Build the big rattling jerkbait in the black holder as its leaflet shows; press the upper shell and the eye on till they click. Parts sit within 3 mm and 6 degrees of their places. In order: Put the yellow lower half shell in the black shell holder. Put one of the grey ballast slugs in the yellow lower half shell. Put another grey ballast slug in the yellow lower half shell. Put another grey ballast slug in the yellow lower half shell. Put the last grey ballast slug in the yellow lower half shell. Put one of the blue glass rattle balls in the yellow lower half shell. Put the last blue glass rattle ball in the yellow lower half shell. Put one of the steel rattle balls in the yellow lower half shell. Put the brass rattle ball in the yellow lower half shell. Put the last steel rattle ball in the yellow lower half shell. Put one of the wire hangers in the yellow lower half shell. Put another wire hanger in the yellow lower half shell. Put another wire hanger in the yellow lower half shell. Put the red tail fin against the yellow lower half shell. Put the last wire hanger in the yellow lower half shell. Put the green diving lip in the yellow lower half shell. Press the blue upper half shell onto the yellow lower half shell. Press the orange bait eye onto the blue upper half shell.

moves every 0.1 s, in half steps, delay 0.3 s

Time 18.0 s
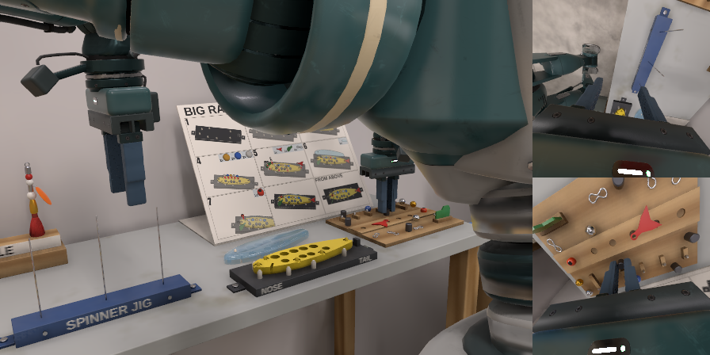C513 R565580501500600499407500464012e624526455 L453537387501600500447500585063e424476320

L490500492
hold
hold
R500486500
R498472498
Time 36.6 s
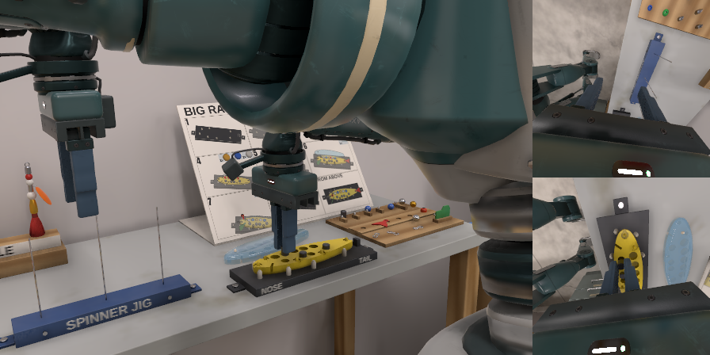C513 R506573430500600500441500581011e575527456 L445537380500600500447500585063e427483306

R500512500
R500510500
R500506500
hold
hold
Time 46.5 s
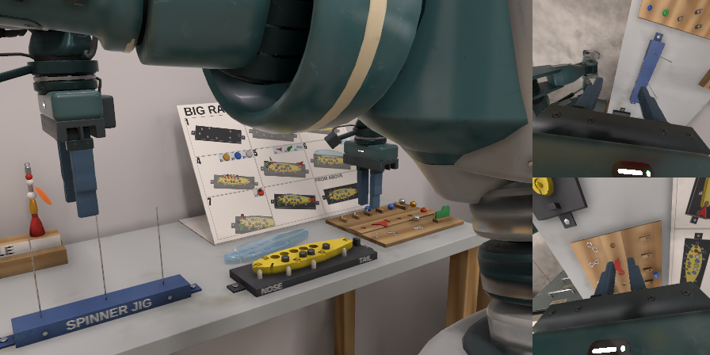C513 R553572487499600499449501586023e623513461 L445537380500600500447500585063e427483306

R543520558
R525524536
R511522517
hold
hold
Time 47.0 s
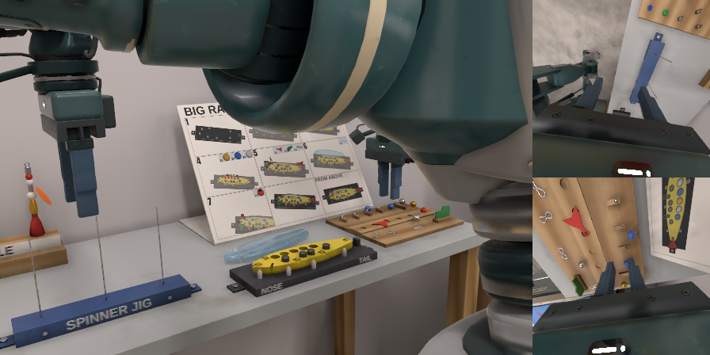C513 R568574508499600498449501586023e625511461 L445537380500600500447500585063e427483306

hold
R500508502
R498516502
R498520500
R500516500
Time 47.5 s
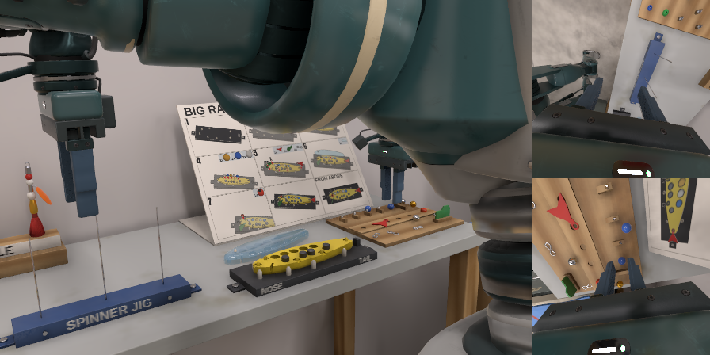C513 R570577510499600499449501586023e625512461 L445537380500600500447500585063e427483306

R500510500
hold
hold
R500500500500500502488
hold
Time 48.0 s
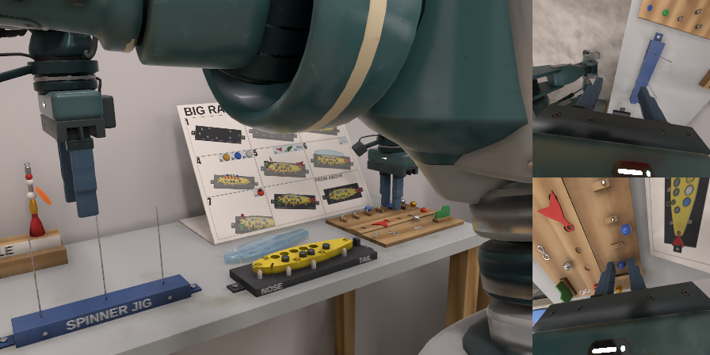C513 R569581510499600499449501586023e624514461 L445537380500600500447500585063e427483306

R500500500500500500500
hold
R500500500500500500496
R500500500500500500496
hold
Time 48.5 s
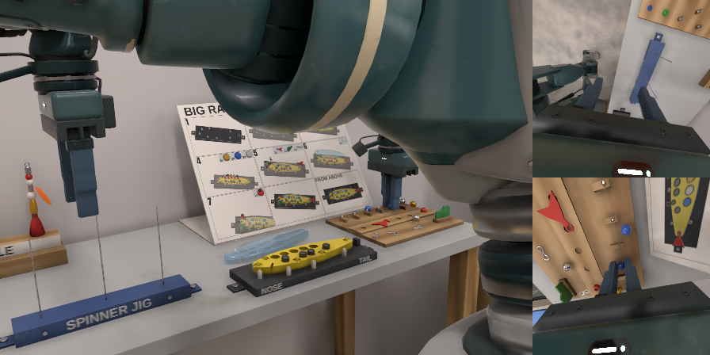C513 R569581510499600499449500586014e624514461 L445537380500600500447500585063e427483306

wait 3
R500486500
R498470498
R488456487500498500500
R474450470
R456462450500498500500
R441478432500496500500
R433492422500494500500
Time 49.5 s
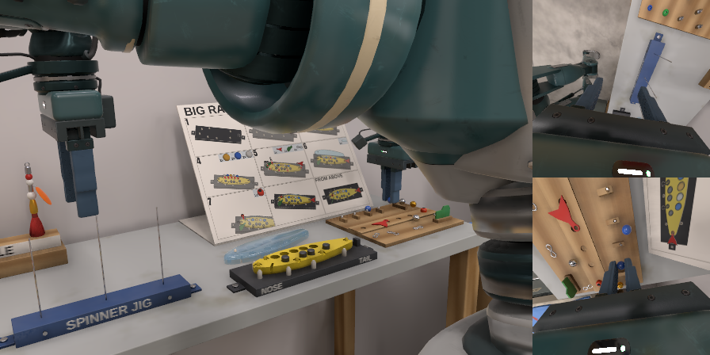C513 R568575509499600499448500586013e625512461 L445537380500600500447500585063e427483306

R430496417500494500500
R430500417498494500500
R430500417498494500500
R430502417500494500500
R432500418500494500500
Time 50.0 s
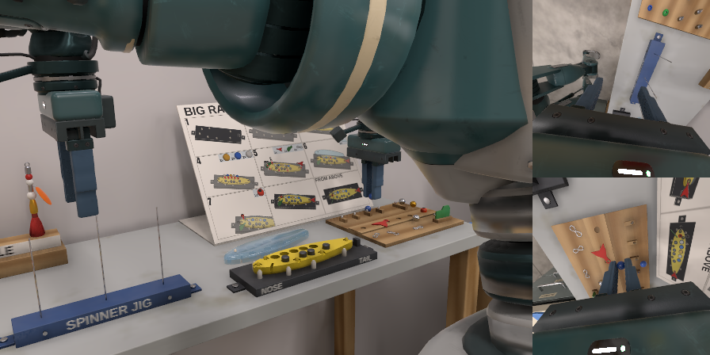C513 R553570491499600500445500583013e622512462 L445537380500600500447500585063e427483306

R430500416500494502500
R430500417500494502500
R430500417500494500500
R428500415498494500500
R430502417500496500500
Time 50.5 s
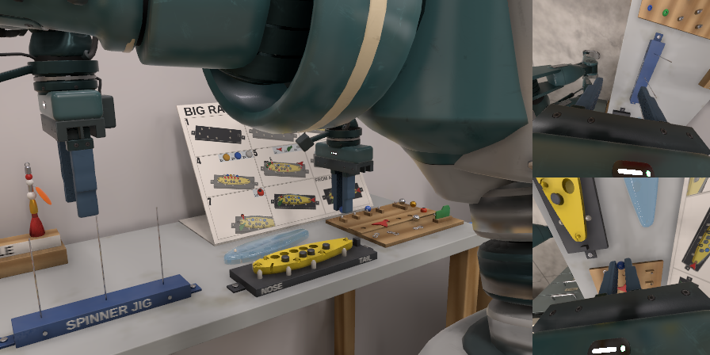C513 R534570469500600499440501580013e608517464 L445537380500600500447500585063e427483306

R433502420500496500500
R439506423500494500500
R444510435500494502500
R461514455
R477516473
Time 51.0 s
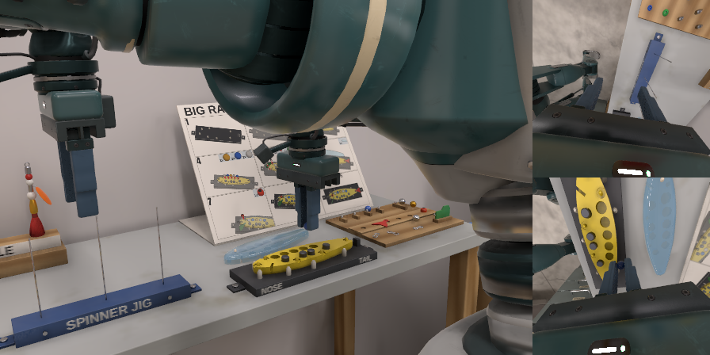C513 R515570448501600499437501577013e588522462 L445537380500600500447500585063e427483306

R490512488
hold
hold
hold
hold
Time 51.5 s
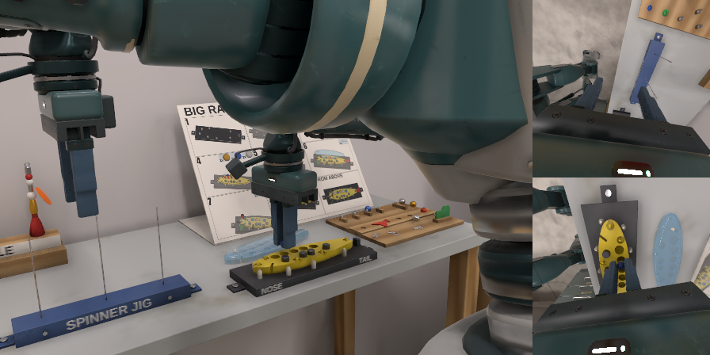C513 R506574437500600499435501576013e577525458 L445537380500600500447500585063e427483306

R500506500
R500514500
R498516498
R498514500500500500514
R500508500500500500504
hold
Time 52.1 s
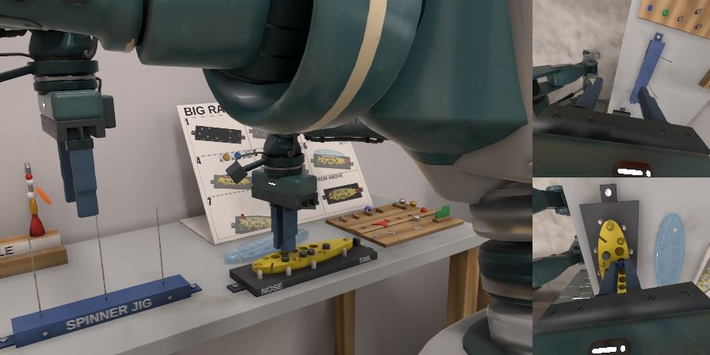C513 R506576437500600499435501576013e577525458 L445537380500600500447500585063e427483306

hold
hold
hold
R500488502
R503478505
R514476521
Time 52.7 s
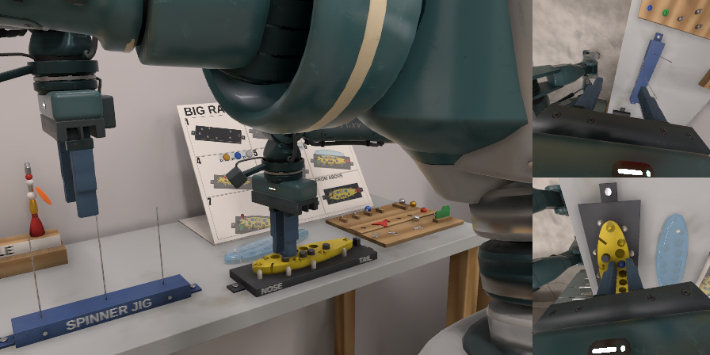C513 R506577437500600499435501576017e577526458 L445537380500600500447500585063e427483306

R530480543500502500506
R545486567
R554492581500502500500
R559498588500502500500
R561500589500504498500
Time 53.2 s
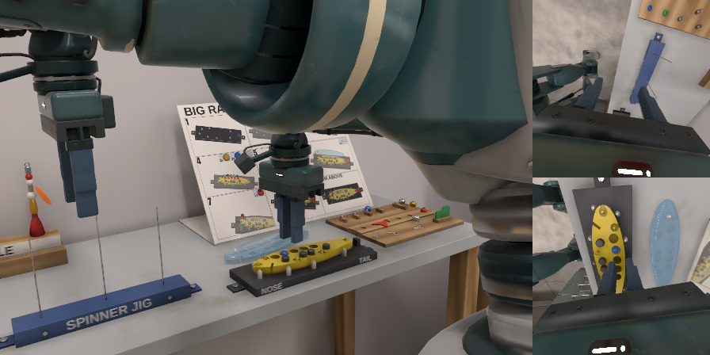C513 R510572443500600499435501576022e581523460 L444537380500600500447500585063e427483306

R563500589
R561500589500504500500
R561500589
R561500589500502500500
R560500591500504500500
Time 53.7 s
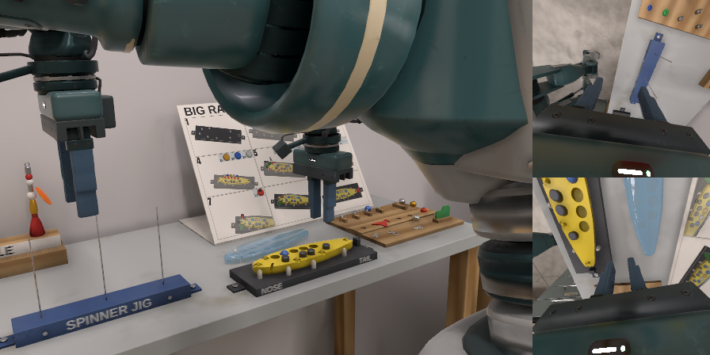C513 R527571466500600499437501578023e599518464 L445537380500600500447500585063e427483306

R561500589
R561502589
R559504586502504498500
R555512579
R547518569500502500500
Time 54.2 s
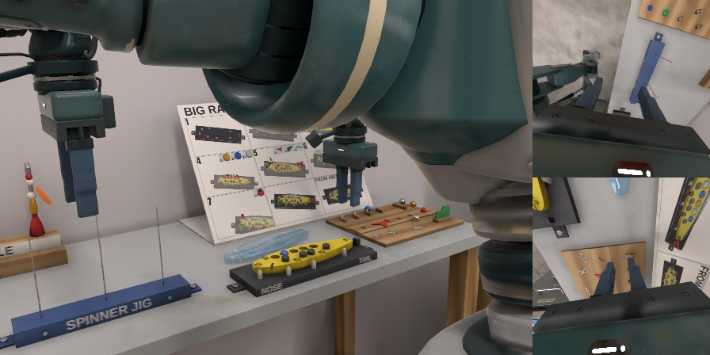C513 R543571490499600498439501579023e612514464 L445537380500600500447500585063e427483306

R533522546
R517522524
R504516509
R500506502
hold
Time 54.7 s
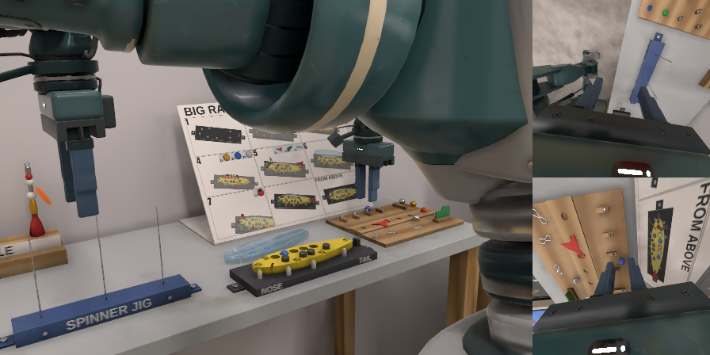C513 R555575507499600498441501581023e616512464 L445537380500600500447500585063e427483306

hold
R502510498
R502518498500502500500
R502522498
R500518498
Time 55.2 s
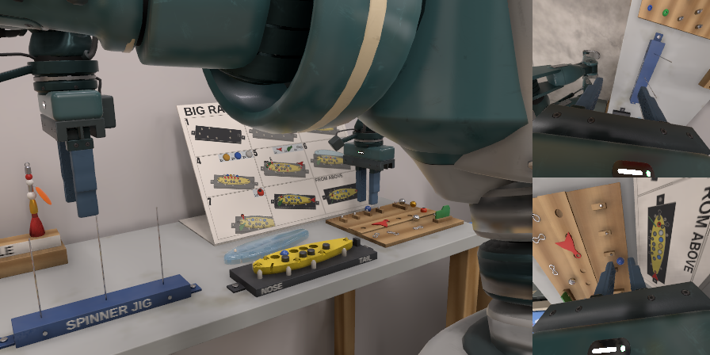C513 R555577508499600499441500581023e615513464 L445537380500600500447500585063e427483306

hold
hold
R500500500500500500487
hold
hold
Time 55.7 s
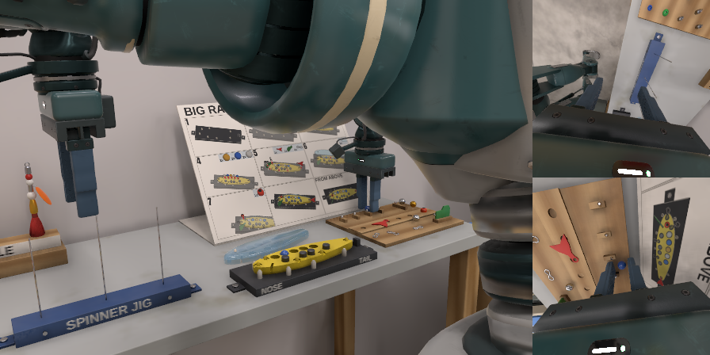C513 R556581507499600499442500581023e615515463 L445537380500600500447500585063e427483306

hold
hold
R500500502500500500496
hold
R500500500
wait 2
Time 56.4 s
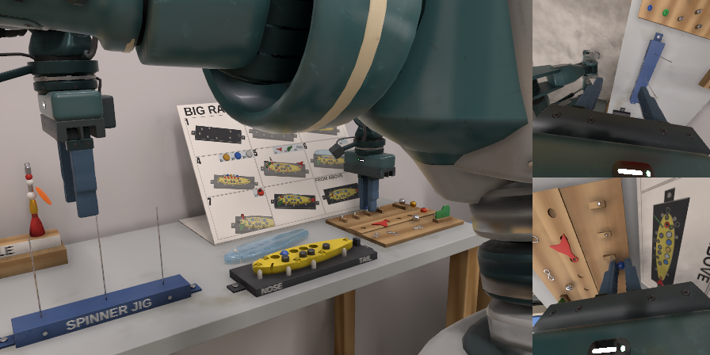C513 R556581507499600499442501581013e615515463 L445537380500600500447500585063e427483306

hold
R500486500
R498470498
R491454486500504500500
R482448468500510500500
R467456444500516500500
R455472425500520500500
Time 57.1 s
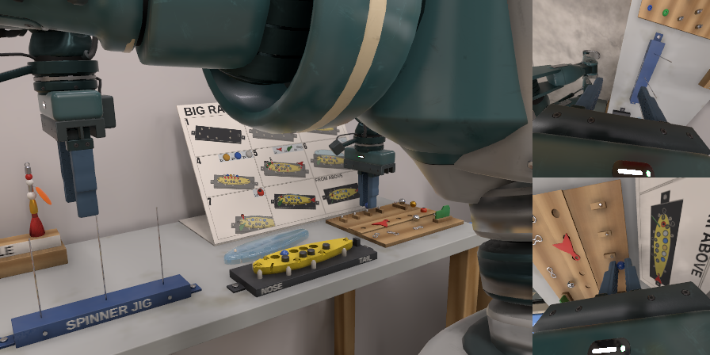C513 R556578507499600499442500581013e616514464 L445537380500600500447500585063e427483306

R447490411500524500500
R448498407500526500500
R446500407498526500500
R446500407498526500500
R445502404500526500500
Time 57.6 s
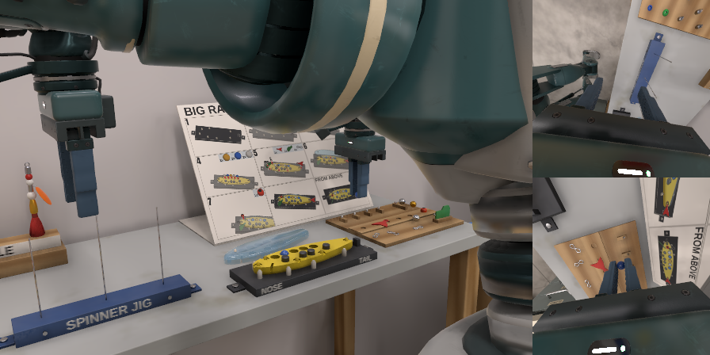C513 R546569491499600500455500589013e616512464 L445537380500600500447500585063e427483306

R447502403500526500500
R447502405500526500500
R448502407498526500500
R451506416498524502500
R459510426498520502500
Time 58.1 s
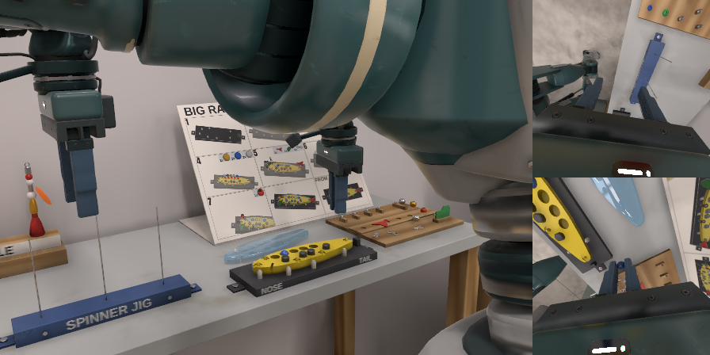C513 R532569466500600500477500597013e606518464 L445537380500600500447500585063e427483306

R470514449500514500500
R484516470500508500500
R492512488
hold
R500500500
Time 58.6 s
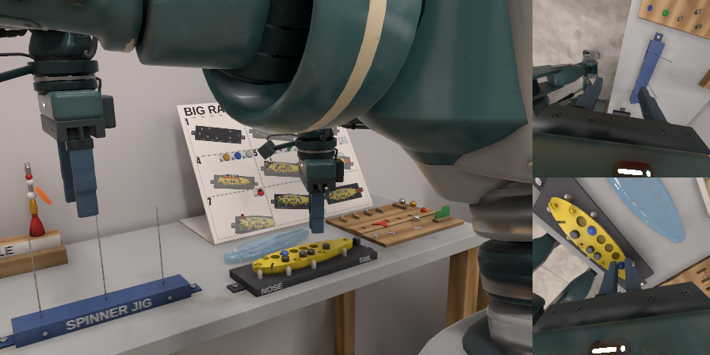C513 R520571446500600499497501600013e592524461 L445537380500600500447500585063e427483306

hold
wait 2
R500510500
R498520500
R498522500
R500516500500500500515
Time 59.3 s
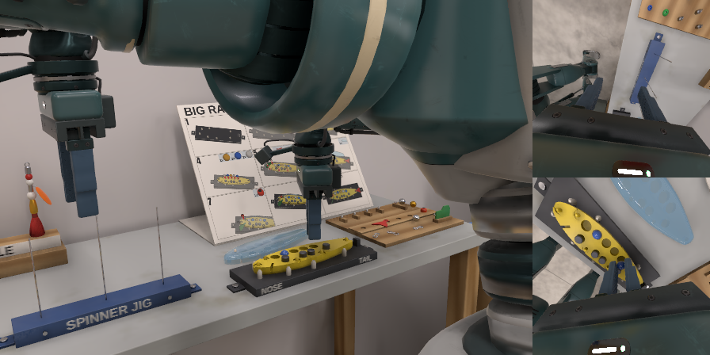C513 R519573444500600499498501600013e591525461 L445537380500600500447500585063e427483306

R500510500500500500504
hold
hold
hold
hold
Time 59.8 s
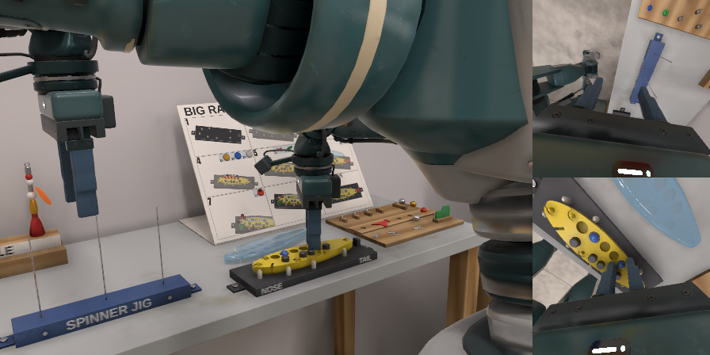C513 R519577444500600499498501600017e591527460 L445537380500600500447500585063e427483306

hold
R500488500
R503478503
R521476517e521492507
R540482531500498500506e543492507
R561488548500494500500
R575492559500492500500
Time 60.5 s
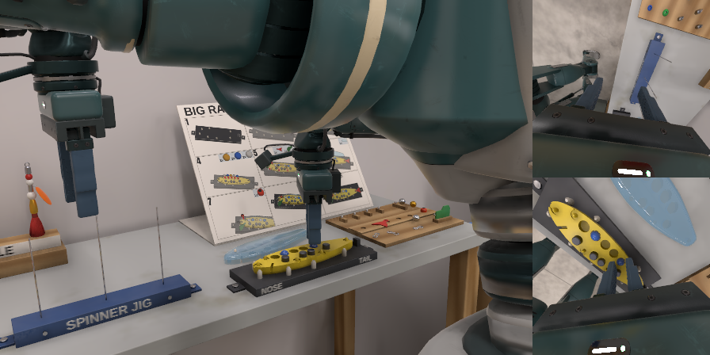C513 R519574445500600499498501600017e591526460 L444537380500600500447500585063e427483306

R580496564500494500500
R584500565500494500500
R586500565500492500500
R584500565500492500500
R584500567500494500500
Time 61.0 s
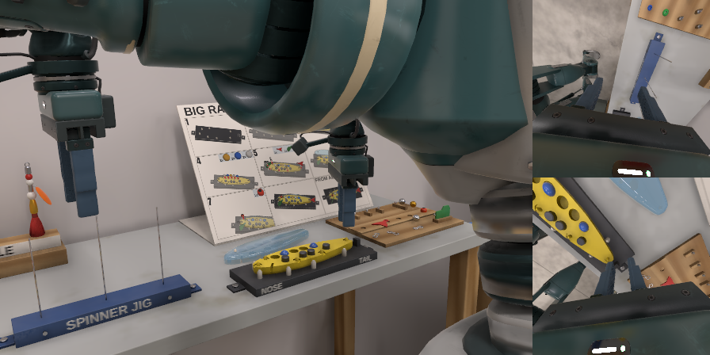C513 R538571459500600499493501600023e610521462 L445537380500600500447500585063e427483306

R584500565500494500500
R584502565500492498500
R583506563500492498500
R573512559500494500500
R565516551500496500500
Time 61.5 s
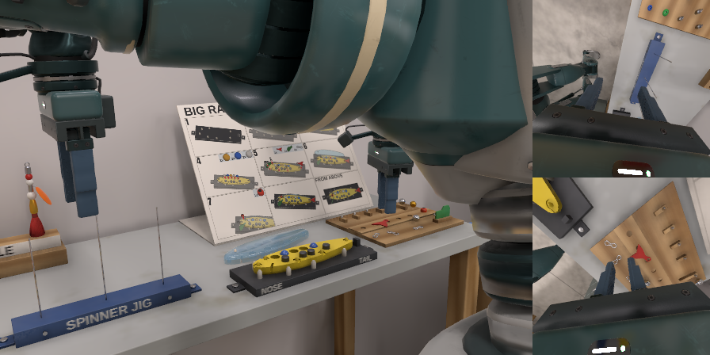C513 R561571476499600499486501599023e631513458 L445537380500600500447500585063e427483306

R542522532500496500500
R523524517
R509516506
hold
R500500500
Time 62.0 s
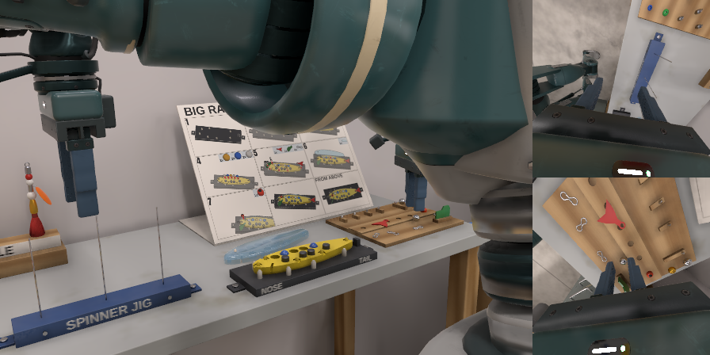C513 R577575488499600499481501598023e641509453 L445537380500600500447500585063e427483306

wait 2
R500508500
R500518500
R500522500
R500518500
hold
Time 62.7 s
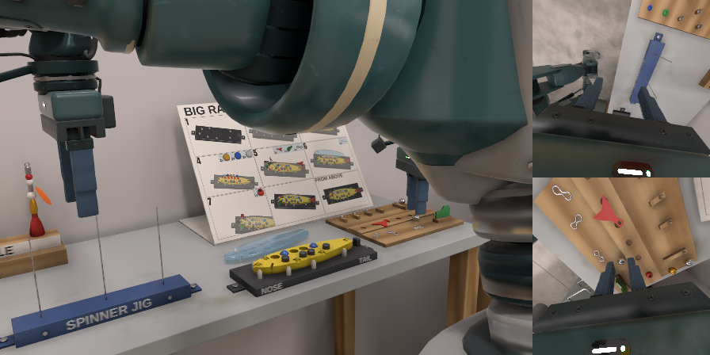C513 R577577488499600499481501598023e642509453 L445537380500600500447500585063e427483306

hold
R500500500500500500487
hold
hold
hold
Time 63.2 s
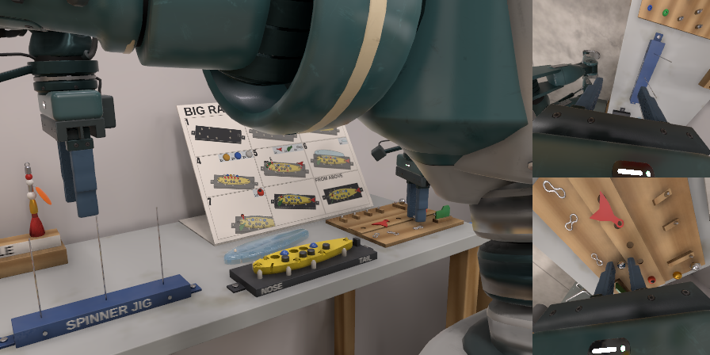C513 R577581488499600499481501598023e641511453 L445537380500600500447500585063e427483306

hold
R500500500500500500496
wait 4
R500486500
R495470497
R477454485500498500500
R458450468500496500500
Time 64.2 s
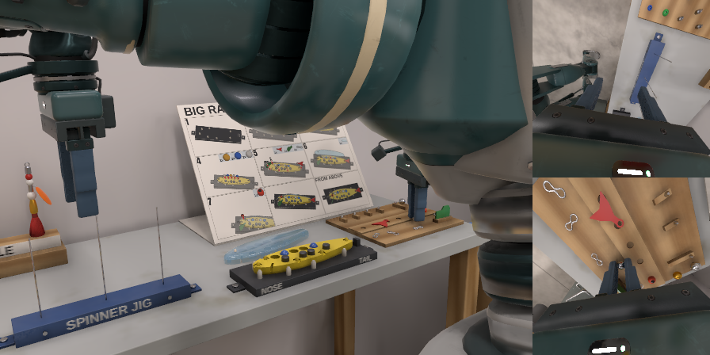C513 R577581488499600499481501598013e641511453 L445537380500600500447500585063e427483306

R437462452500494498500
R420478442500494500500
R413492436500494500500
R410498434500492500500
R410500432500492500500
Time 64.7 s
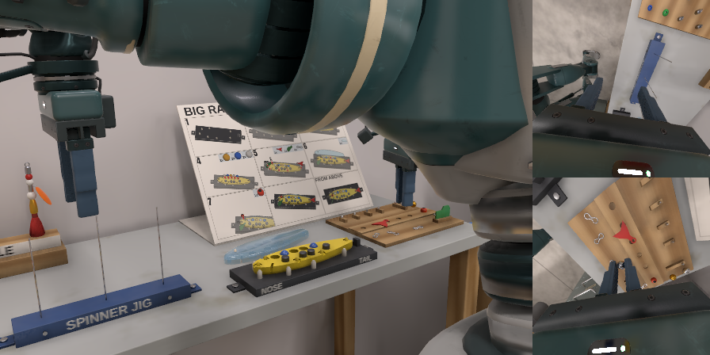C513 R567570481500600499478501598013e638510455 L445537380500600500447500585063e427483306

R410500432500494500500
R412500432500494500500e415522516
R412500432500492502500
R412502432500492502500
R412504434498492500500
